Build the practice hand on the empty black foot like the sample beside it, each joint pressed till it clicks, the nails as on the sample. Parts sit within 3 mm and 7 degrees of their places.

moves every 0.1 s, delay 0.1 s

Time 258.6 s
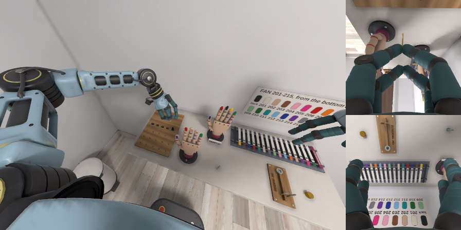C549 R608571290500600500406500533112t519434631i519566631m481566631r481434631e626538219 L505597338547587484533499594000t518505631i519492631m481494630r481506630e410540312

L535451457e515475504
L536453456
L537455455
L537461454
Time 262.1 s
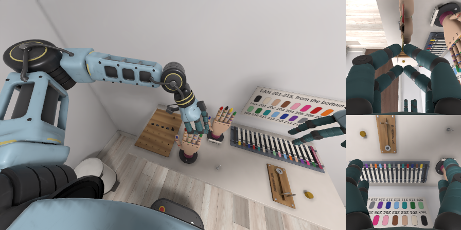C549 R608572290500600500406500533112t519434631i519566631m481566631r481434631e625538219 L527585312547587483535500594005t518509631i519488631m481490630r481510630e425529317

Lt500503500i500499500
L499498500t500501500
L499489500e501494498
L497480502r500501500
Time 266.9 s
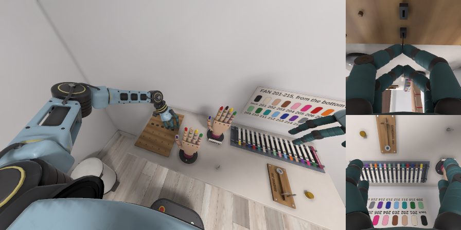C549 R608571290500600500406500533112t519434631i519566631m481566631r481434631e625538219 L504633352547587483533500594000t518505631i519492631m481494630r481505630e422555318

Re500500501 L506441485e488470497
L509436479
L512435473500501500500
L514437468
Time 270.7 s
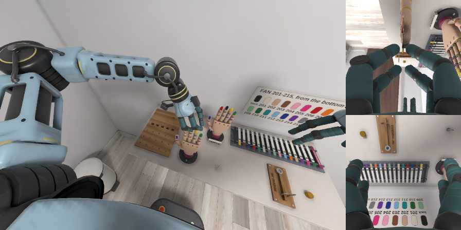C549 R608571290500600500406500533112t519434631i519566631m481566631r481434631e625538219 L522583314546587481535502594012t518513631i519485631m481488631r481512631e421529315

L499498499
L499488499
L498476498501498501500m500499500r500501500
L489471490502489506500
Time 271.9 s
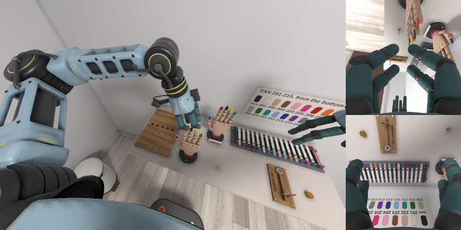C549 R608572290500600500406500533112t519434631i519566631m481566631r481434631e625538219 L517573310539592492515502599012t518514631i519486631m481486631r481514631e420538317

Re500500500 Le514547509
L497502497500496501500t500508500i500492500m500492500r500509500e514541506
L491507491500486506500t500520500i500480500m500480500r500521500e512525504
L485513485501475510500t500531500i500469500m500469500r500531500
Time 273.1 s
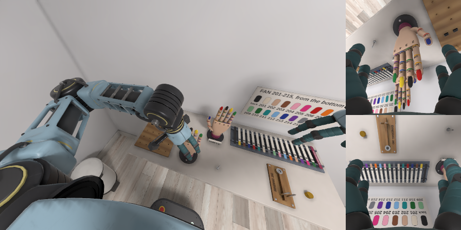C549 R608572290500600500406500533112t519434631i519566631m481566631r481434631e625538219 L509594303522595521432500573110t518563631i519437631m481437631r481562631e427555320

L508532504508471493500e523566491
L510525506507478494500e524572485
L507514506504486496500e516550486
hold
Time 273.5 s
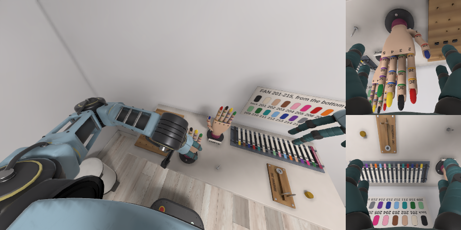C549 R608571290500600500406500533112t519434631i519566631m481566631r481434631e625538219 L511603305520592535414500551110t518563631i519437631m481437631r481563631e434575317

hold
hold
L499500499
hold
L499492499500501500500
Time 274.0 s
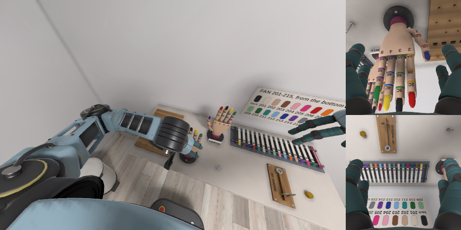C549 R608571290500600500406500533112t519434631i519566631m481566631r481434631e625538219 L512603305520591535413500550110t518563631i519437631m481437631r481563631e434577316

L499480500500503501500
L500469506499512502500
L501465514497525503500
L502466519495536504500e481470506
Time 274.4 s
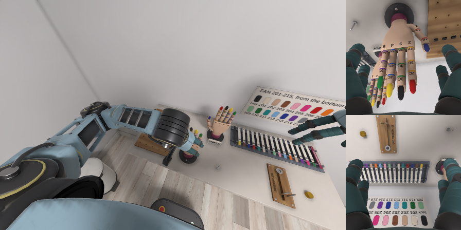C549 R608572290500600500406500533112t519434631i519566631m481566631r481434631e625538219 L512595307522592532420499560110t518563631i519437631m481437631r481563631e434573318

L504468518495541505500e481468507
L505469514495543505500
L506469510496543506500
L506469508497544506500e506473506
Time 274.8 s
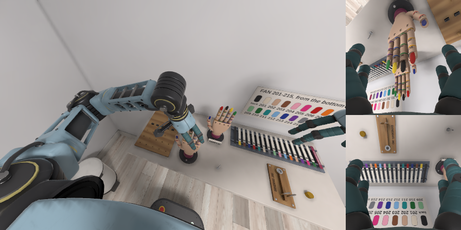C549 R608571290500600500406500533112t519434631i519566631m481566631r481434631e626538219 L514585312527595514457500590110t518563631i519437631m481437631r481563631e431563320

L506468507498544507500e511469507
L506466507499540506500e510463507
Re500500501 L505466506500535506500e512460505
Re500499500 L503472505500524504500e508467503
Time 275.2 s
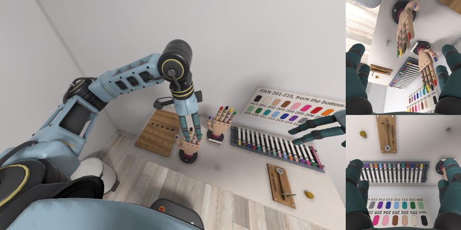C549 R608571290500600500406500533112t519434631i519566631m481566631r481434631e625538219 L516572315522598499507500600110t518563631i519437631m481437631r481563631e434551322

hold
L500494500500505500500
L499498500
hold
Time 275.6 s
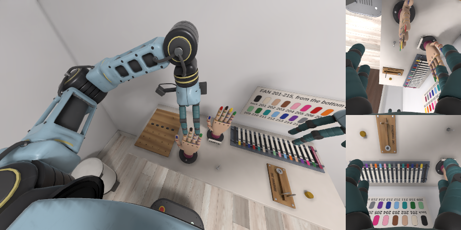C549 R608571290500600500406500533112t519434631i519566631m481566631r481434631e625538219 L517570315521598497514500599110t518563631i519437631m481437631r481563631e435547322

hold
hold
hold
hold
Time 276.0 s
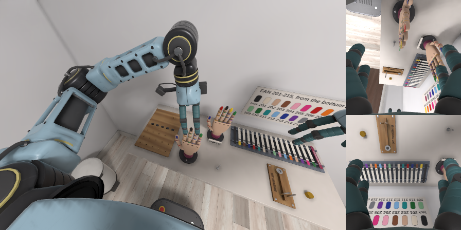C549 R608571290500600500406500533112t519434631i519566631m481566631r481434631e625538219 L517570315521598497514500599110t518563631i519437631m481437631r481563631e435547322

hold
hold
hold
hold
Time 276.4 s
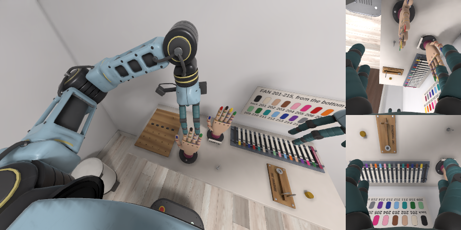C549 R608571290500600500406500533112t519434631i519566631m481566631r481434631e625538219 L517570315521598497514500599110t518563631i519437631m481437631r481563631e435547322

done
